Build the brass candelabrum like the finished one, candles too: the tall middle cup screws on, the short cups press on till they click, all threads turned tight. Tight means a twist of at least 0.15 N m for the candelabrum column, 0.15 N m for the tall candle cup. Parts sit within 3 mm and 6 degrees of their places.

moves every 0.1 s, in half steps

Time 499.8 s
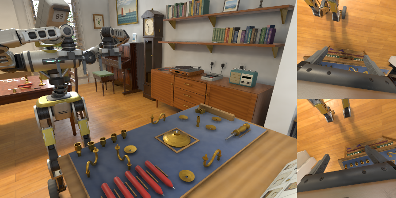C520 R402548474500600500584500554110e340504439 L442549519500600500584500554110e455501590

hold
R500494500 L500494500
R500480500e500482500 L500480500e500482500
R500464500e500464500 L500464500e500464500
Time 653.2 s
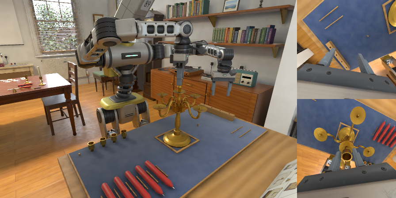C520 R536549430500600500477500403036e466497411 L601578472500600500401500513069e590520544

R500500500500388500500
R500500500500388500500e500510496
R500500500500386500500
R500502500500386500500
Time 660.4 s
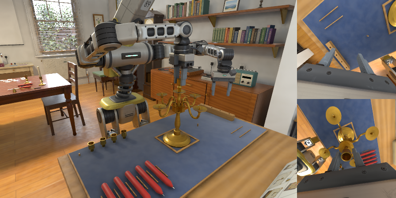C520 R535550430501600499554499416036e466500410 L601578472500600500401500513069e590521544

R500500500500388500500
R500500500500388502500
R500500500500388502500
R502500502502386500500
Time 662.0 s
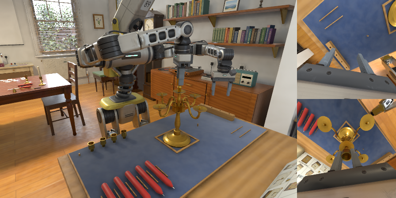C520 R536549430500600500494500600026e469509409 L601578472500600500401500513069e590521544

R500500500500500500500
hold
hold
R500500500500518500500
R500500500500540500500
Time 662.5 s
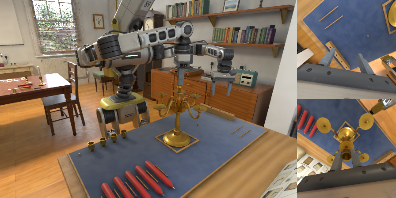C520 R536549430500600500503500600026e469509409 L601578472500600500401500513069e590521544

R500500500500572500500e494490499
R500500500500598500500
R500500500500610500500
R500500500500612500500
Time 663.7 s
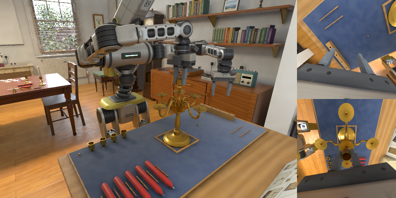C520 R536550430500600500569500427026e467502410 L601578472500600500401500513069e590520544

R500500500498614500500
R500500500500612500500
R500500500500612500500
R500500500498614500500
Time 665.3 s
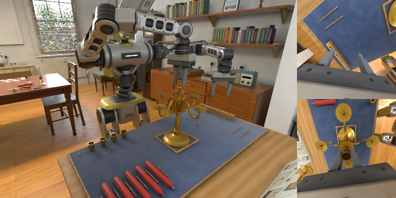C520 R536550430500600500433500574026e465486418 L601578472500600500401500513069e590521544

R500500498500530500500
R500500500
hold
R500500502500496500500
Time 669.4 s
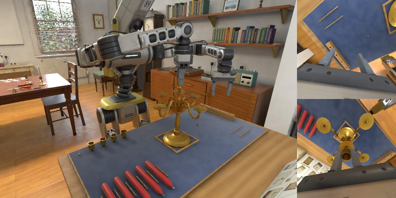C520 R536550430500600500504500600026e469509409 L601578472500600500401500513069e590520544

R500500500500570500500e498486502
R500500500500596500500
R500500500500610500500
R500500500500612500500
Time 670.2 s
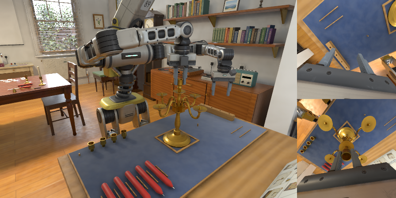C520 R536550430500600501600500501026e467505409 L601578472500600500401500513069e590521544

R500500500498612500500
R500500500500614500500
R500500500500614500500
R500500500498612500500
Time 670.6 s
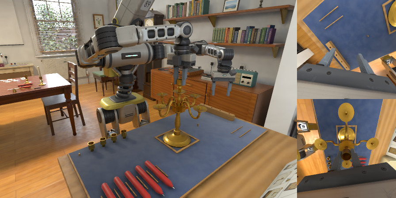C520 R536550430500600500569500427026e467503409 L601578472500600500401500513069e590521544

R500500500498612500500e497480506
R500500500500612500500
R500500500498612500500
R500500500498614500500
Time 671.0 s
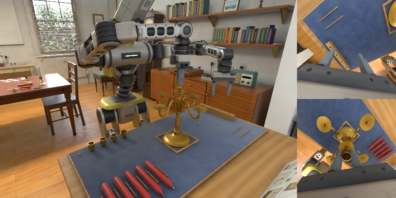C520 R536550430500600500494500400026e466499410 L601578472500600500401500513069e590520544

R500500500498614500500
R500500500498612500500
R500500500498612500500
R500500498498612500500e499476512
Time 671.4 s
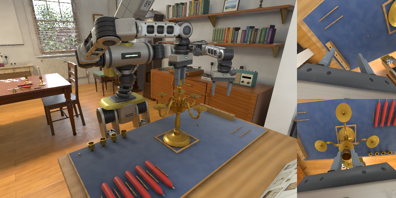C520 R536550430500600500422500437026e466496412 L601578472500600500401500513069e590520544

R500500498498614500500
R500500500498614500500
R500500500500612500500
R500500498500612500500
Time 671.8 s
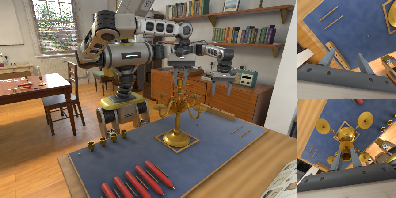C520 R536550430500600500401500514026e465491414 L601578472500600500401500513069e590520544

R500500498500612502500
R500500498500608500500
R500500500500586500500
R500500500500556502510
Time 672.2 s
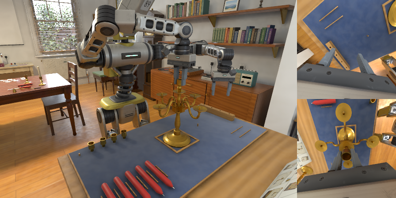C520 R536550430500600500433500574026e465487417 L601578472500600500401500513069e590520544

R500500500500528500500
R500500500500510500500
hold
R500500500500496500500
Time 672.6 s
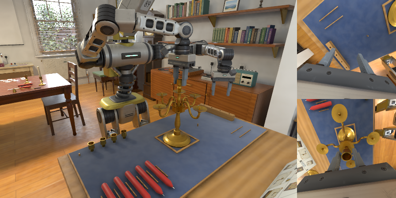C520 R536550430500600500439500579036e465486417 L601578472500600500401500513069e590520544

R500500500500482500500
R500500500500462500500
R500500500500430500500
R500500500500404500500
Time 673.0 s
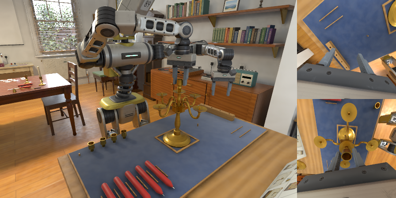C520 R536550430500600500414500551036e465488416 L601578472500600500401500513069e590520544

R500500500500392502500e501516490
R500500500500390500500
R500500500500388500500
R500502500500388500500
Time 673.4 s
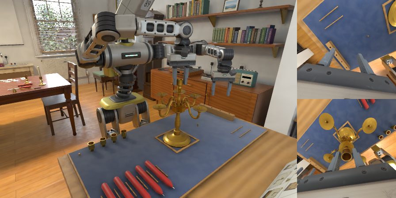C520 R536550430500600500402500483036e466492414 L601578472500600500401500513069e590520544

R500500500500390500500
R500500500500390500500
R500500500500388500500
R500500500500388500500
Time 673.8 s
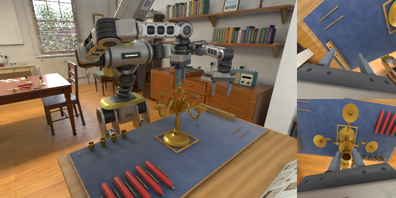C520 R536550430500600500454500411036e466497411 L601578472500600500401500513069e590520544

R500500500500390500500
R500500500500390500500
R500500500500388500500
R500500500500388500500
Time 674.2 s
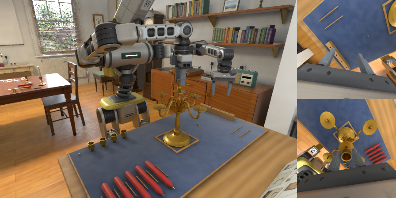C520 R536550430501600500533500406036e466500410 L601578472500600500401500513069e590520544

R500500500500390500500
R500502500500390500500
R500500500500388500500
R500500500500388502500e502506500
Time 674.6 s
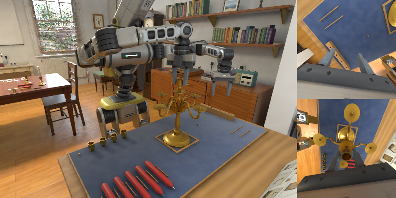C520 R536550430501600500591499459036e467504409 L601578472500600500401500513069e590520544

R500500500500388500500
R500500500500394500500
R500500500500418500500
R500500500500444500464
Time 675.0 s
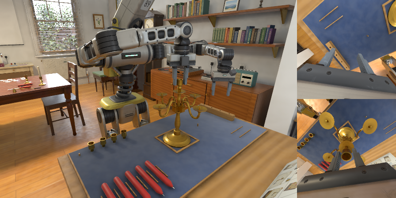C520 R536550430501600500597499525036e467505409 L601578472500600500401500513069e590520544

R500500500500472500500
R500500500
hold
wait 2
R500500500500518500500
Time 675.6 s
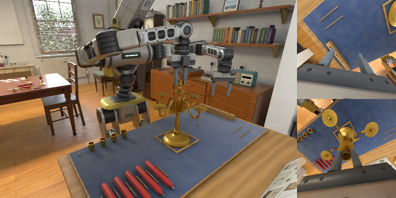C520 R536550430501600500595499532027e467506409 L601578472500600500401500513069e590520544

R500500500500540500500
R500500500500574500500
R500500500500602500500
R500500500500614500500
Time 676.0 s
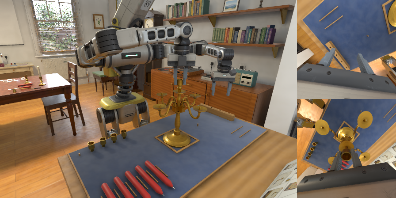C520 R536550430501600500599499483027e467504409 L601578472500600500401500513069e590520544

R500500500500618500500
R500500500500618500500
R500500500500618500500e497480506
R500500500500618500500
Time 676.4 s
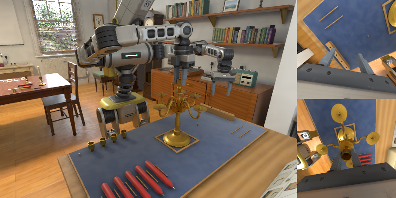C520 R536550430500600500552500414027e466501410 L601578472500600500401500513069e590520544

R500500500500618500500
R500500500500618500500
R500500500500618500500
R500500500500618500500
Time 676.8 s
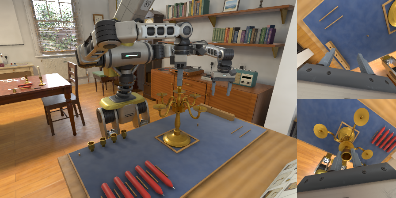C520 R535550430500600500469500405027e466498411 L601578472500600500401500513069e590520544

R500500500500614500500
R500500500498598500500
R500500500498580500500
R500500500500566500500e499482510
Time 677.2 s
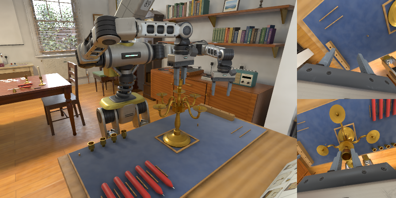C520 R536550430500600500414500449027e466495412 L601578472500600500401500513069e590520544

R500500498500556500500
R500500500498546500500
R500500500498538500500
R500500498500522500500
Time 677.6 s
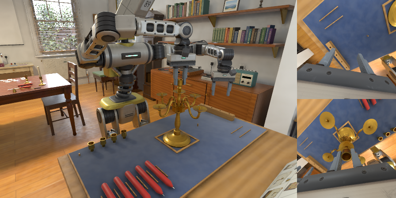C520 R536550430500600500402500481028e466492414 L601578472500600500401500513069e590521544

hold
hold
R500500500500508500500
R500500500500516500500
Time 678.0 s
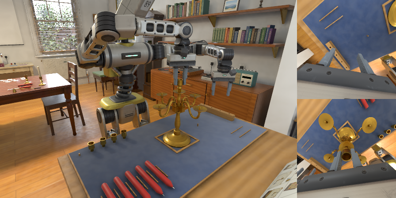C520 R536550430500600500401500485027e465492414 L601578472500600500401500513069e590521544

R500500500500524500500
R500500500500532502500
R500500500500536502500
R500500500498534500500
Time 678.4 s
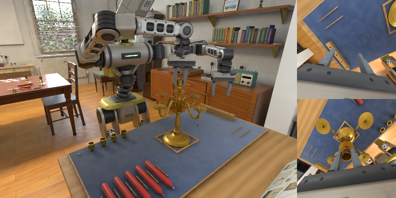C520 R536550430500600500400500506027e466491414 L601578472500600500401500513069e590521544

R500500500498526500500
R500500502500516500500
R500500500500510500500
hold
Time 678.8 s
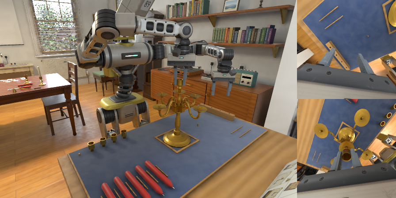C520 R536550430500600499402500519026e465490415 L601578472500600500401500513069e590521544

hold
R500500500500500500517
hold
hold
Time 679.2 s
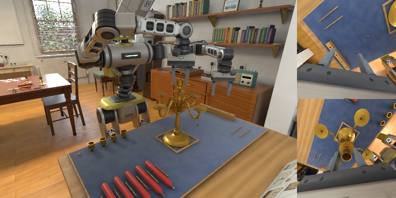C520 R536550430500600499402500520043e465490415 L601578472500600500401500513069e590521544

hold
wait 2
R500488500 L483484494500504500500
R500474500 L459466488500508500500e501486492
R500464500 L430452479500510500500e501480486
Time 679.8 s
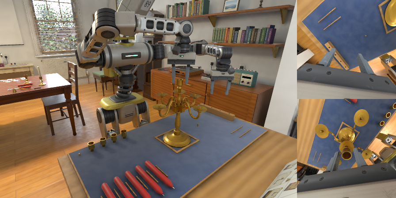C520 R536548430500600499402500520043e465489415 L598576472500600500401500515069e590519543

R498464498 L408446472500512500496e503478474
R486472480500494500500 L393450469502512500500e504476462
R468480458500488500500 L385454464500512500495e503472450
R443498434502480500500 L381462463500510500500e501472436
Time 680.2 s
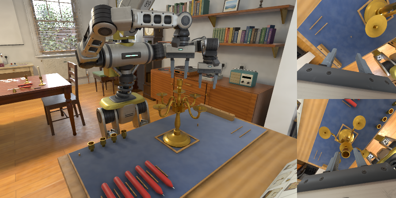C520 R533541426500600499401500516043e461487414 L575564465500600500403500525061e590514535

R426514418502476500500 L379470463500510500496e498470427
R416536417500474500500 L379478463500510502500e491468417
R413554426500474500500 L377486461500512502496e484468406
R412568434500476502500 L377492461500512502500
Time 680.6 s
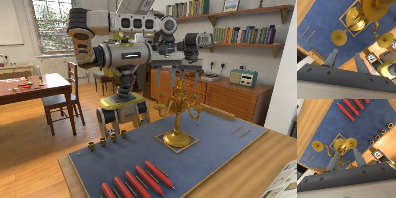C520 R516548409500600500400500497043e444491403 L550559457500600500405500532053e588507518

R414574439500478502500 L377500463500510500496
R418574441500480500500 L377510463500510500500
R424566442500484500500 L377518463500510502496
R439552451500488500500 L379526463500510502500e437490395
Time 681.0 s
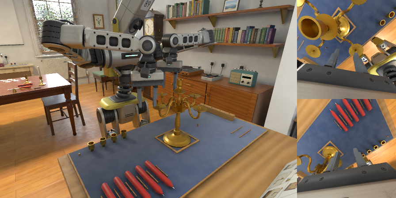C520 R498563397500600500402500482043e426500396 L523561449501600500408501539045e579504494

R457536465 L381534465500512502500
R480516482500496500500 L385542466500512500500
L389552468500512500500
R500500500 L393564469500510502500
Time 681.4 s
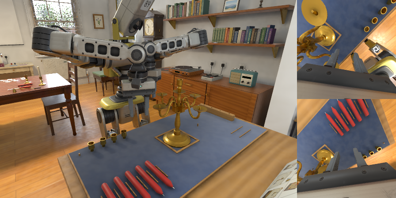C520 R492568392500600500402500479043e421503395 L498569442501600501412500547045e562505473

L398574471498510502500
L408584474498512502500
L416592477498512500500
L432600479498510500500
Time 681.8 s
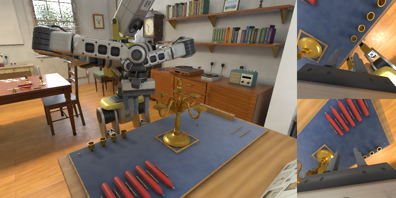C520 R492568392500600500402500479043e421503395 L478587437500600500416500554045e544515460

L447602484500508500500
L469586491500506502500
L486562495
L496534498
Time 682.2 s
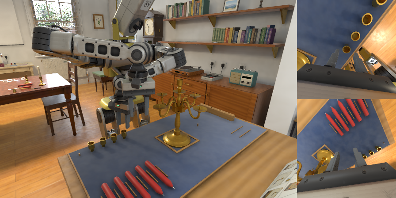C520 R492568392500600500402500479043e421503395 L470604434500600501418500557045e535526456

hold
hold
hold
hold
L502520500
